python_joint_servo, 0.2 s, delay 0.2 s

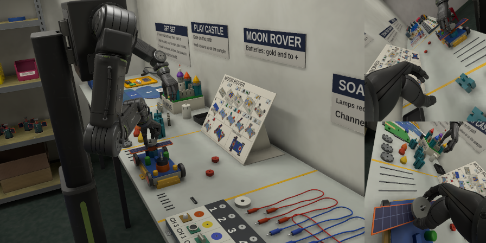R joints -20 15 -58 117 -19 -58 15, 192 64 908, 0 -1 -100, 71 70 0, 47, tips 13 10 105, 21 69 105, 5 69 105, -8 35 48, -18 34 43. L joints 67 77 -106 92 131 -44 -95, 388 358 981, 0 0 -100, -17 98 0, 42, tips 12 -12 105, 20 -66 105, 5 -66 105, -9 -34 55, -18 -33 50. Torso joints 924. Base. Camera -120 -1171 1451, 32 88 -35, 92 -38 -9
right.servo_j([-0.357, 0.254, -1.004, 2.038, -0.330, -1.010, 0.262])
right.gripper.move(0.047)
right.move_thumb(0.013, 0.010, 0.105)
right.move_index(0.021, 0.069, 0.105)
right.move_middle(0.005, 0.069, 0.105)
right.move_ring(-0.008, 0.035, 0.048)
right.move_little(-0.018, 0.034, 0.043)
left.servo_j([1.172, 1.337, -1.843, 1.611, 2.283, -0.770, -1.652])
left.gripper.move(0.042)
left.move_thumb(0.012, -0.012, 0.105)
left.move_index(0.020, -0.066, 0.105)
left.move_middle(0.005, -0.066, 0.105)
left.move_ring(-0.009, -0.034, 0.055)
left.move_little(-0.018, -0.033, 0.050)
torso.move(0.924)
base.move(0.000, 0.000, 0.000)

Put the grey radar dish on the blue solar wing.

right.servo_j([-0.356, 0.254, -1.001, 2.020, -0.330, -0.991, 0.267])
right.gripper.move(0.032)
right.move_thumb(0.013, 0.018, 0.104)
right.move_index(0.019, 0.065, 0.105)
right.move_middle(0.005, 0.065, 0.104)
right.move_ring(-0.008, 0.035, 0.047)
right.move_little(-0.018, 0.035, 0.043)
left.move_index(0.020, -0.066, 0.106)
left.move_ring(-0.009, -0.034, 0.056)
